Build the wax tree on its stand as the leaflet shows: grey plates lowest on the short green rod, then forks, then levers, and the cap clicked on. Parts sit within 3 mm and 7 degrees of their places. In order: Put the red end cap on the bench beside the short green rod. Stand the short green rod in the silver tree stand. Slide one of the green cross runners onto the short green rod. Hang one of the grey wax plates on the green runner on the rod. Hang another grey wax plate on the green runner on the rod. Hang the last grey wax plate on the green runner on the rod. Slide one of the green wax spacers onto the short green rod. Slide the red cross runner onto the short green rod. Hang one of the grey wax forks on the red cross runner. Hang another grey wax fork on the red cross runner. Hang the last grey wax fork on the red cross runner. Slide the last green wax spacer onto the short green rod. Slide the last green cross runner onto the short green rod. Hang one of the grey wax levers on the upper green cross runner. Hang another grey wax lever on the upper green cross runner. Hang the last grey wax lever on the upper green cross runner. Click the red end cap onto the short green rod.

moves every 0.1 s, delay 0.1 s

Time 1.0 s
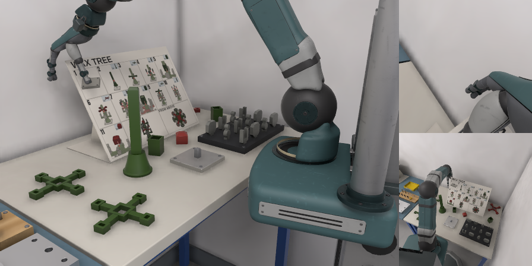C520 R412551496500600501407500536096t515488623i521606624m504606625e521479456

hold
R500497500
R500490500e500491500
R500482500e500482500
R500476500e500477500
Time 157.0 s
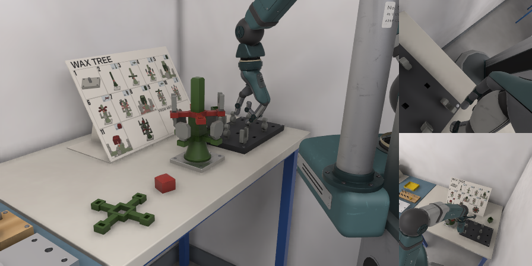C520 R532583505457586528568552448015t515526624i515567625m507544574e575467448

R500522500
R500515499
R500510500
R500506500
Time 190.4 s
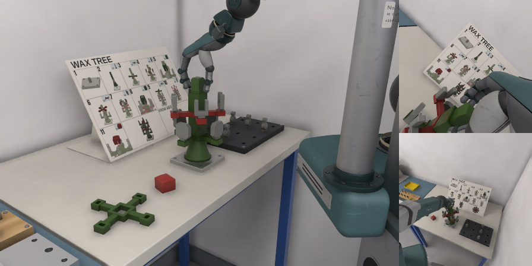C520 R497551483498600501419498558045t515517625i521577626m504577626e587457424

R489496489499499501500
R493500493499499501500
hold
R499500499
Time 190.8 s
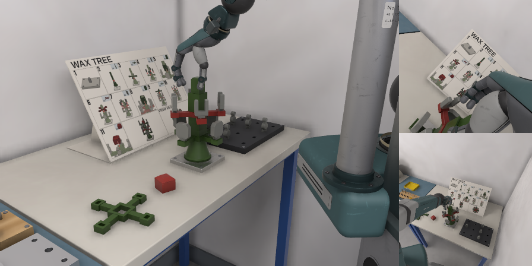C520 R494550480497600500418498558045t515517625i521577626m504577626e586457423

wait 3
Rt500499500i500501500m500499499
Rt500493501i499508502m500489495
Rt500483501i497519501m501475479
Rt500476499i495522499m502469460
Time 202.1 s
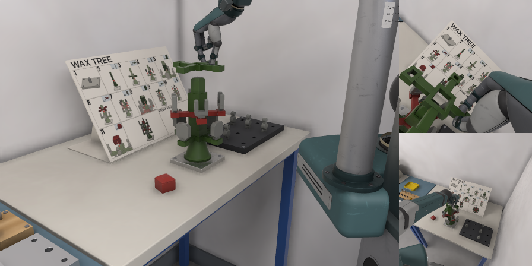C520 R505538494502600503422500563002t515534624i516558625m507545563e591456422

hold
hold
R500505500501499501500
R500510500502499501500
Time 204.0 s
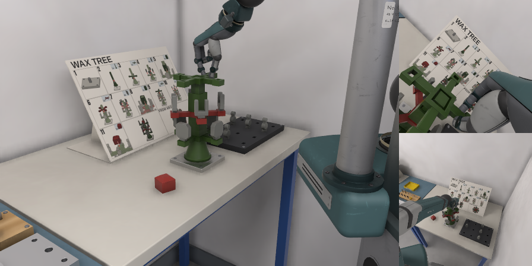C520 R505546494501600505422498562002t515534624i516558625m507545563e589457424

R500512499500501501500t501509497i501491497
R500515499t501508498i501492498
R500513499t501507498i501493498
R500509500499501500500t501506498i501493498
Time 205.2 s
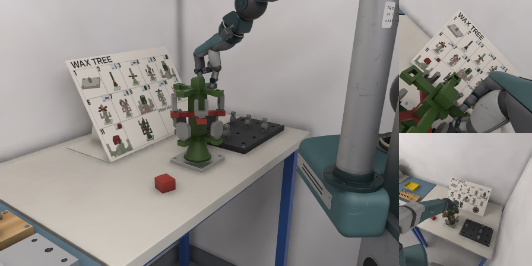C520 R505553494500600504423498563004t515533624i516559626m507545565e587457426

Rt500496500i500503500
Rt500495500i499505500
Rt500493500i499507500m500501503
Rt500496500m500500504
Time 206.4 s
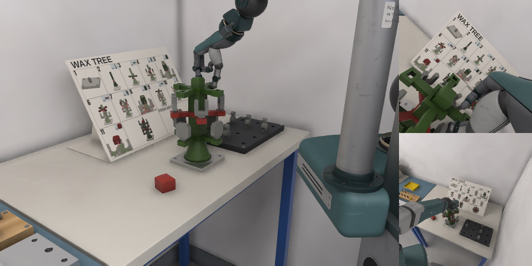C520 R505551494500600504423497563015t515526624i515568626m506543573e588457425

R501482511498500496500
R503487524497500493500
R506494541494501488500
R510500555491500484500
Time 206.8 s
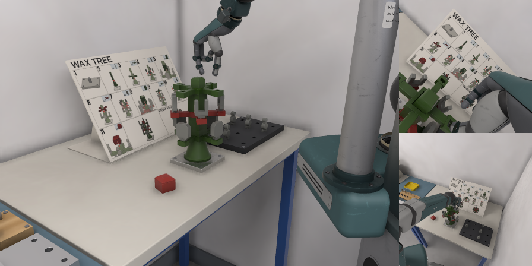C520 R506545503510599499423508564016t515525624i515569626m506543574e584459430

R515509564489500483500
R520519567488499483500
R526532569487499484500
R529544568485499486500
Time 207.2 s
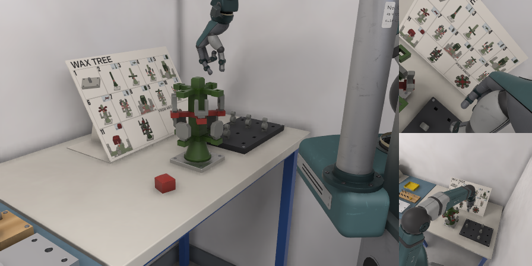C520 R513550525532594485427534560016t515525624i515569626m506543574e574467447

R531553563485499488500
R530556555487499491500
R524555539491499494500
R515551524494499497500
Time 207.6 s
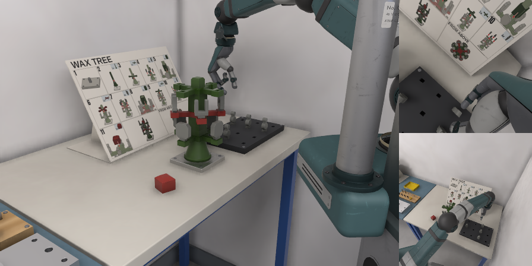C520 R526574551547581466435558549016t515525624i515569626m506543574e565502480

R506541511
R502531504
R500520500
R500514499
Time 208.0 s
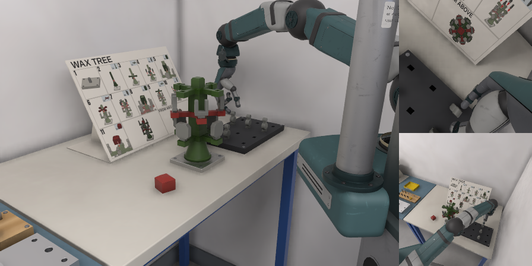C520 R528588553549580465435560547016t515525624i515569626m506543574e564512484

R499509500500500500500
R499505500
R499502500
hold
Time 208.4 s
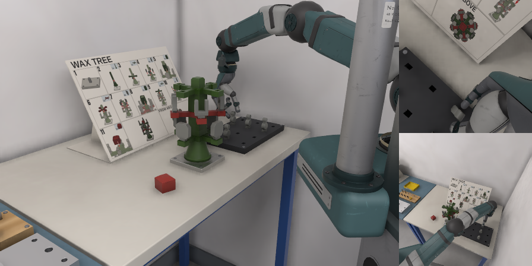C520 R528591553549580464436560547016t515525624i515569626m506543574e564513485

hold
hold
R501500499t500505500i500494500
hold
Rt500505500i500494500
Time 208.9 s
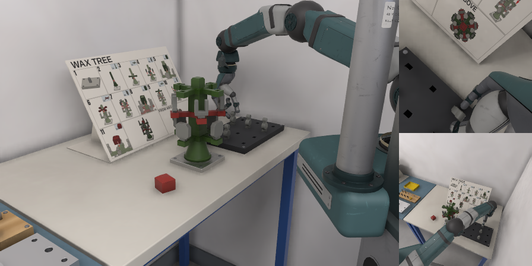C520 R528591553549580464436560547011t515529624i515565626m506543574e564513484

Rt500504500i500494500
Rt500504500i500493500
Rt500502499i500496498
R500499500t501505498i501494497m500500497
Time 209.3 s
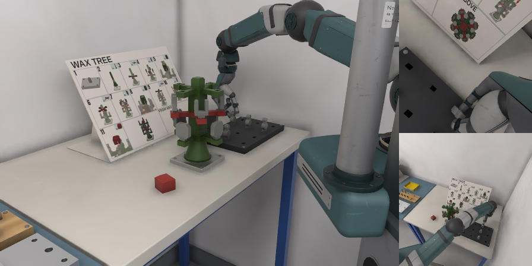C520 R528591553549580465435560547008t515530625i515561626m506544574e564513484

R500497500i501495498
R500494500t501508499i501494499m500500497
R500487500i501494499m500500497
R499480499
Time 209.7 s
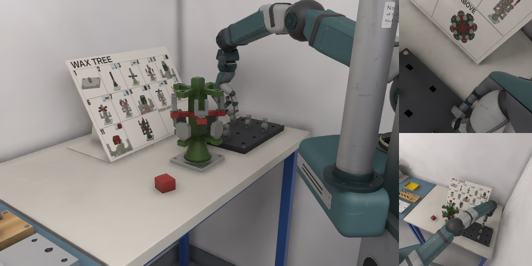C520 R528589553549580465435560547006t515531624i516561626m506544571e564512484

R494470494502500501500m500500497
R486460487504500502500t500504499i501495499m500500497
R474448475507501504500
R464441464509501506500m500500498
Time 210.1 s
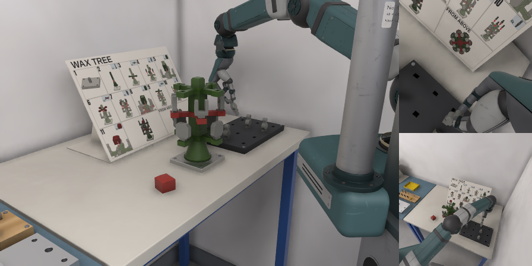C520 R522572548546583469434555551002t515534624i516558625m506544567e564499477

R458437454510500508500
R457438448511500510500
R458440445510500511500
R460444444509501512500
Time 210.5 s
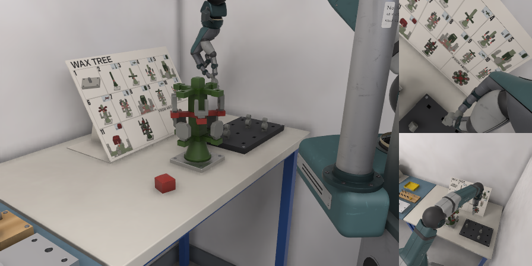C520 R504547528533593482427537558002t515534624i516558625m506544566e566476456

R462455442508500513500
R466469442507500514500
R471483445506500514500
R476494452505499513500
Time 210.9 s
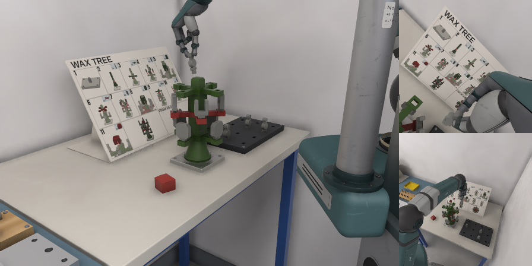C520 R490533506515599493422516561002t515534624i516558625m506544566e574464437

R484500465503499509500
R490502477501500505500
R494505489500500503500
R497507496
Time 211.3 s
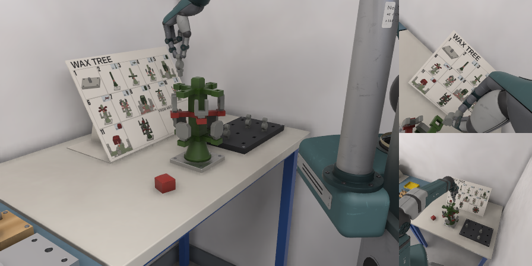C520 R486534496506600496421507560002t515534624i516558625m506544566e577461432

R499506499
R500504499
hold
R500501500
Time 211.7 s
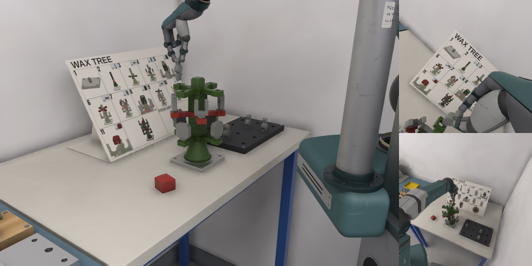C520 R485536495505600496420507560002t515534624i516558625m506544566e577461431

hold
hold
R501502500499501500500
R501504500
R501506500
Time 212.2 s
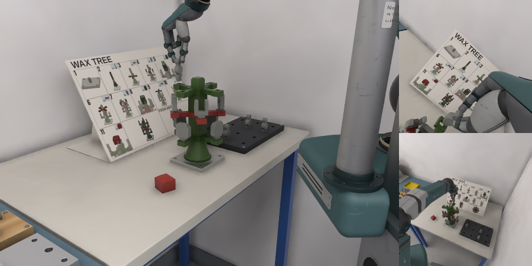C520 R485537495505600495421507561002t515534624i516558625m506544566e577461432

R500506500t501505499i500496499
R500505500
R501505500
R501507500
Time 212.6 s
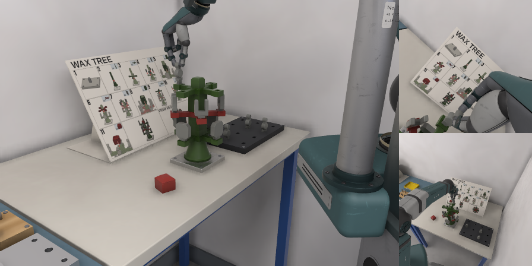C520 R486539495505600495421507561002t516534624i516558626m506544566e576461432

R501509500
R501506500
hold
hold
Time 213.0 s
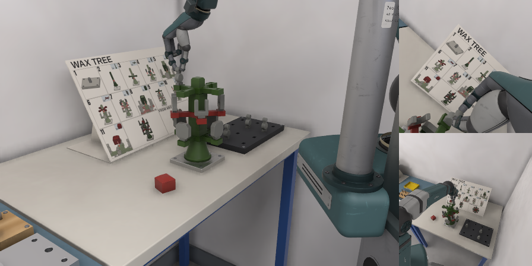C520 R486542495505600495421507561002t516534624i516558626m506544566e576461432

hold
R501500500
hold
Rt500503499i500497499
R500500500t500501500i500499500
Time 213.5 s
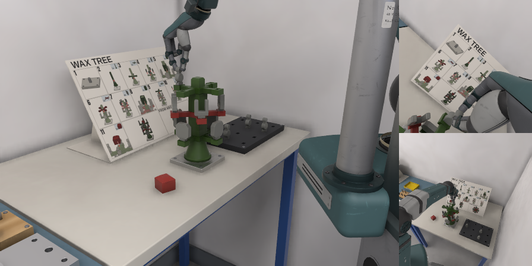C520 R486542495505600495421507561002t516534624i516558626m506544566e576461432

Rt500499500i500501500
Rt500497500i500503500
Rt500495500i499505500
Rt500496500
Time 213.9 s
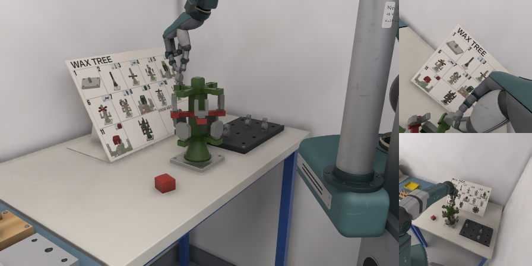C520 R486542495505600495421507561004t515532625i516560626m506544566e576461432

Rt500499500m500500502
Rm500500505
hold
R500497500m500500505
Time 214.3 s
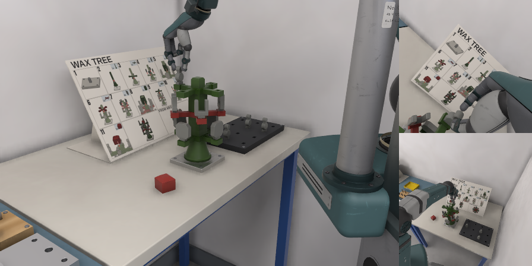C520 R486542495505600495421507561009t515530625i515564626m507544569e576461432

R500494500m500499503
R500490500m500500502
R501488501m500500502
R504490505500500499500
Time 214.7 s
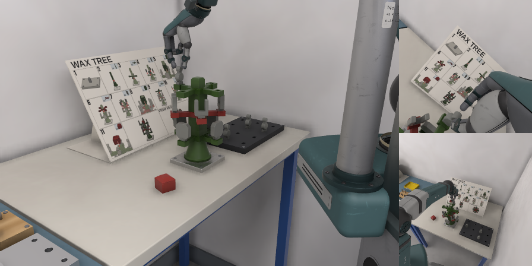C520 R486539495505600495421507561009t516530625i515564626m507543573e577461432

R508494512499501497500t499495500i500504500
R517498525498501493500
R526501538496501489500t500496500
R536505548495501486500
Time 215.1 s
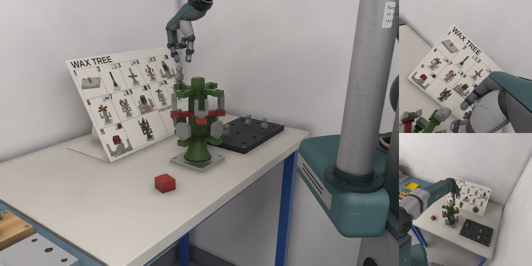C520 R491537502512599493422514562015t515526625i515567626m507543574e575463436

R543511552493500485500
R549523552492500486500
R552537551491500487500
R555548549489500488500
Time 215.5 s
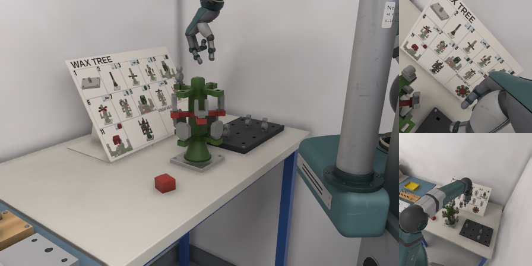C520 R509543522531593483428535560016t515525625i515568626m507543574e571471452

R556555546488499489500
R555558540489499491500
R549557532490499493500
R536554521492500496500
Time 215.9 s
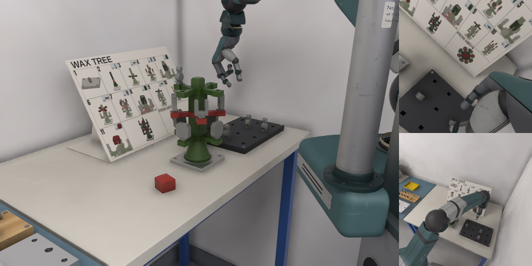C520 R532566540545584469434555552016t515525625i515568626m507543574e571485471

R522551513495500498500
R510541506
R503531501500499500500
R500521500
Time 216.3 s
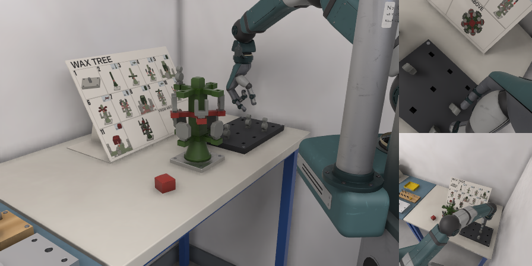C520 R540583544548580463436560548016t515525625i515568626m507543574e571493477

R500515500
R500509500
R500505499
hold
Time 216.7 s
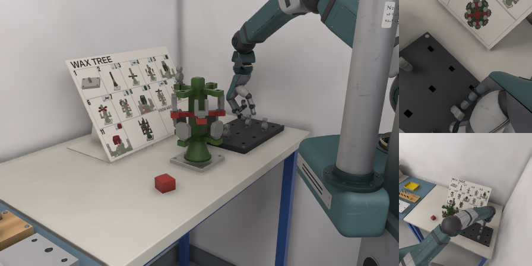C520 R540590545548580464436560548016t515525625i515568626m507543574e571496479

R500501500
hold
hold
Rt500507500i501492500
hold
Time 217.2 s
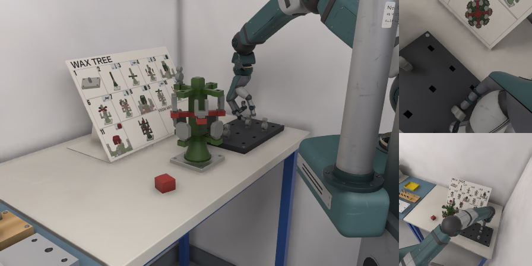C520 R540591544548580464436560548015t515525625i515568626m507543574e570496479

Rt500507500i501492500
Rt500501499i500495499
Rt500505499i500493498m500500499
Rt500506498i501492497m500500497
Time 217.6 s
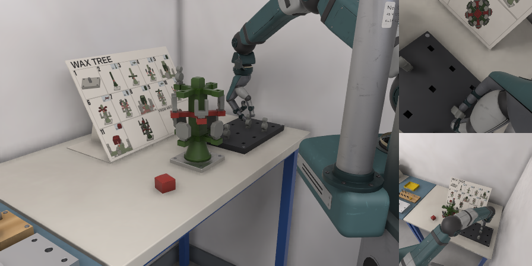C520 R540591544548580464436560548008t515529625i516561626m507543574e570496479

R500499500t500508498i501493498
R500497500m500500497
R500493500m500500497
R501487500t501506499m500500497
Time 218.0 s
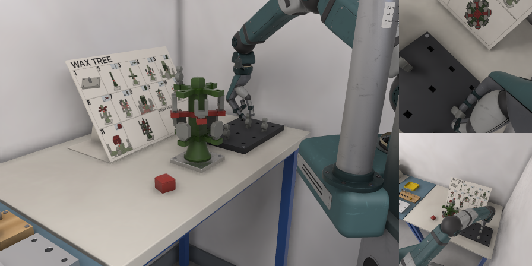C520 R540590545548580464436560548006t515531624i515561626m507544571e571496479

R500479498
R494468491502500501500m500500497
R486458483504500502500t500505499
R476447468507500504500i501495499
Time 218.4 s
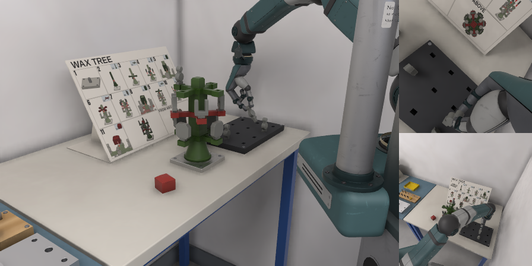C520 R537577541547582467435557550003t515533624i516558625m507544567e571487473

R469440454510500506500
R465436443512500509500
R465436437512500511500
R469440435511500512500
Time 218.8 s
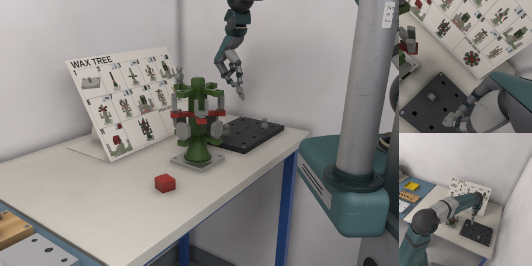C520 R524552520536591481429540557002t515533624i516557626m507544567e577466448

R472445434510500513500
R476457433508499514500
R480471434507499515500
R485485438506499514500
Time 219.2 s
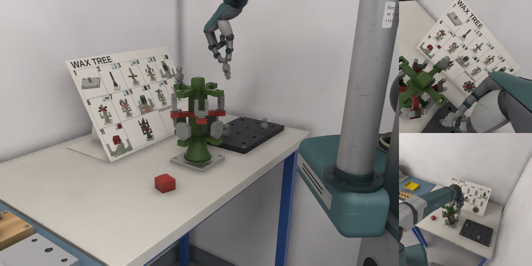C520 R514534494518598494422517560002t515533624i516557626m507544567e591456423

R489495445504499514500
R493500460502499510500
R495503474501499506500
R496505487500500503500
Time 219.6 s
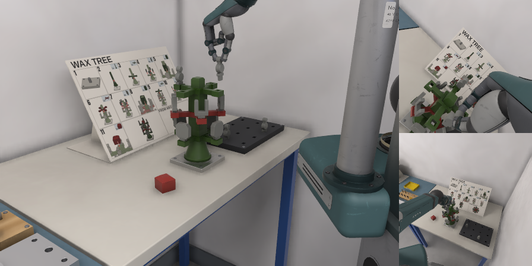C520 R511533478503600499420503560002t515533624i516557626m507544567e603455412

R498507495
R499506498
R499505499
hold
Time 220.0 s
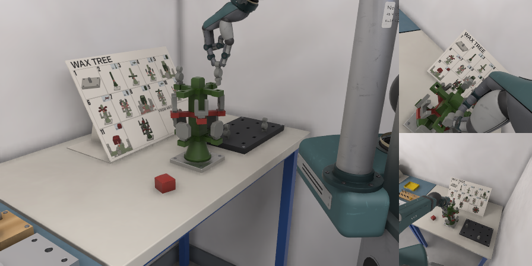C520 R511536476502600499420502560002t515533624i516557626m507544567e603455412

R500501500500500500500
hold
R500500500
hold
Rt501505499
hold
R499500500
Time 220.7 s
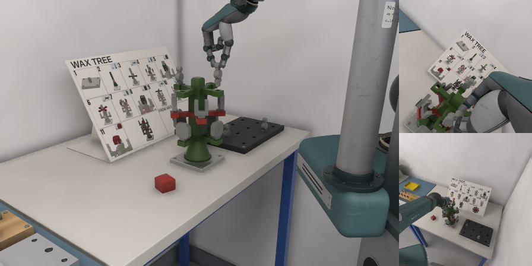C520 R511536476502600499420502560002t515533624i516557626m507544567e602455412

hold
hold
hold
R501502500499502501500
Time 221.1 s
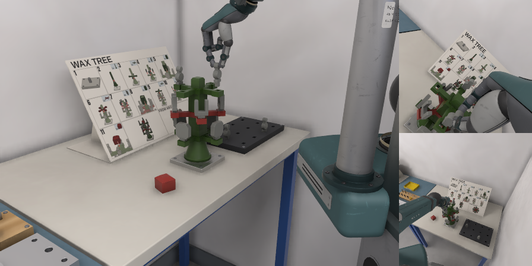C520 R510536476502600499420502560002t515533624i516558626m507544567e602455412

R502505501499503501500
R502506501499502501500
R501506500
R500505500
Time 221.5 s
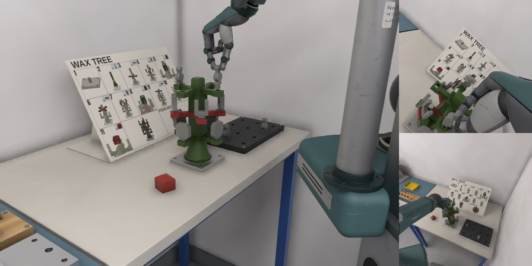C520 R511538476500600498422502562002t515533624i516558626m507544567e602455413

R500505500
R501508500
R501510500
hold
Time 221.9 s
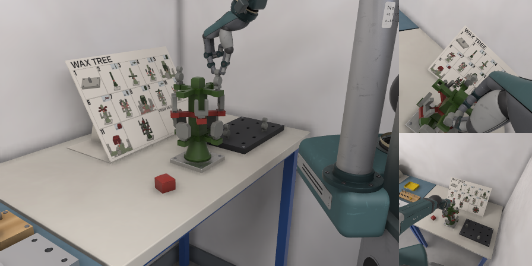C520 R511541476501600498422502562002t515533624i516558626m507544567e601455413

hold
R501500500
hold
hold
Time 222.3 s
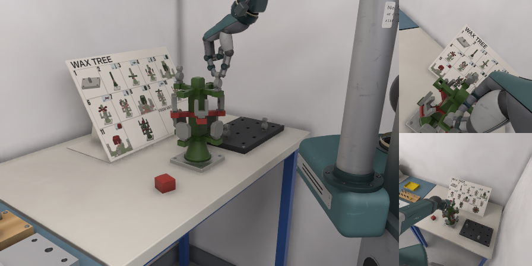C520 R511542476501600498422502562002t515533624i516558626m507544567e601455413

Rt502505498i500496498
Rt501504499i500497499
Rt500501500i500499500
Rt499499500i500501500
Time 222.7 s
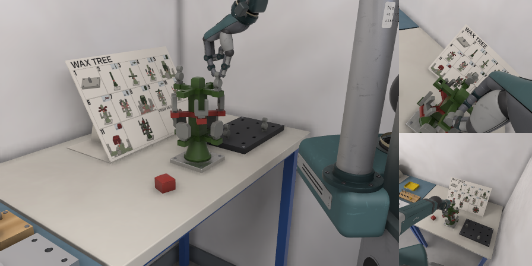C520 R511542476501600498422502562003t516533624i516558626m507544567e601455413

Rt500497500i500503500
Rt500495500i500504500
Rt500496500i500504500
Rt500499500i500504500m500500502
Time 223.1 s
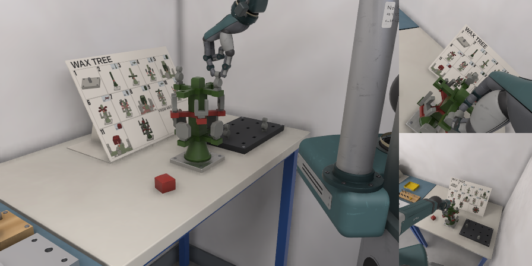C520 R511542476501600498422502562008t515530624i516561626m507544567e601455413

hold
R500499500i499501500
R500497500m500500502
R500494500
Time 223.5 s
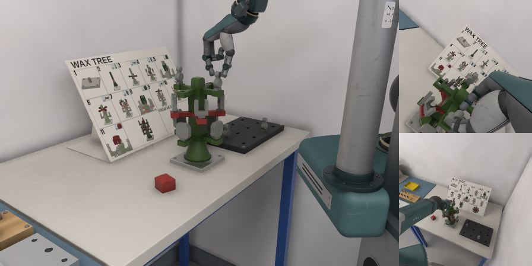C520 R511542476501600498422502562010t515529624i515564626m507544569e601455413

R500490500m499500502
R501488501m499500502
R502490505500500499500m500500502
R504494512501500498500t500499500i500501500m500500502
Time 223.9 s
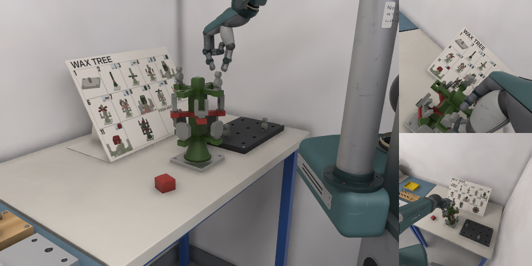C520 R511537477501600498422502562009t516529624i515564626m506543571e602455412

R509498526502500495500m500500502
R515500540503499493500m500500502
R522505551503499490500m500500502
R529511558503499489500
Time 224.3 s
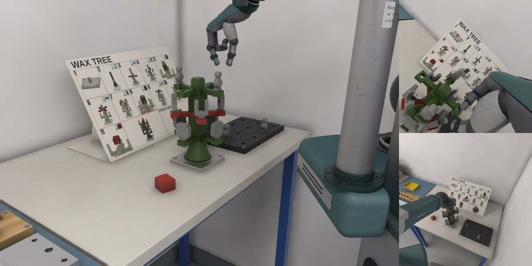C520 R517537492510599501422507562011t515529624i515565626m506543574e597455418

R535524560502498489500
R540536560502498489500
R545547559501498489500
R549554556501498490500
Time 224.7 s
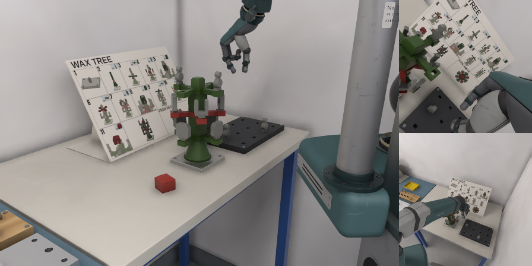C520 R532551515526597503422519560011t515529624i515565626m506543574e588458432

R550557550500498491500
R546557543500498492500
R535554530500498494500
R524550518
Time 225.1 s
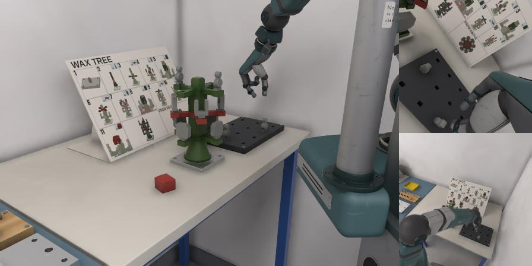C520 R549574533537593503423528558011t515529624i515565626m506543574e584466451

R513541508501499498500
R505531503
R502522501
R501515500
